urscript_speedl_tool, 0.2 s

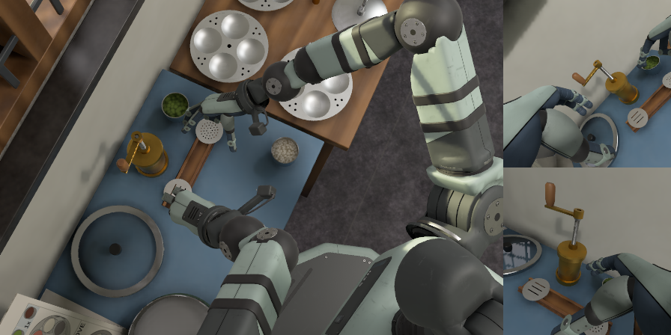R -70 1141 334, -23 82 -52, -91 1 41, 81, tips 13 -11 103, 20 89 104, 5 90 105, -9 34 55. L -87 1044 178, -3 99 10, 88 7 -47, 58, tips 13 -4 105, 20 -74 106, 5 -74 105, -8 -34 55. Base. Camera 1272, 1 97 23, 100 -1 0

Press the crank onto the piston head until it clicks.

speedl(in_tool([-0.038, -0.041, -0.087, 0.00, 0.00, 0.00]), a=5) # right
rq_move(0) # right
set_thumb([0.000, 0.000, 0.000]) # right
set_index([0.000, 0.000, 0.000]) # right
set_middle([0.000, 0.000, 0.000]) # right
set_ring([0.000, 0.000, 0.000]) # right
speedl(in_tool([0.000, 0.000, 0.000, 0.00, 0.00, 0.00]), a=5) # left
rq_move(72) # left
set_thumb([0.000, 0.000, 0.000]) # left
set_index([0.000, 0.000, 0.000]) # left
set_middle([0.000, 0.000, 0.000]) # left
set_ring([0.000, 0.000, 0.000]) # left
set_base([0.000, 0.000, 0.00])
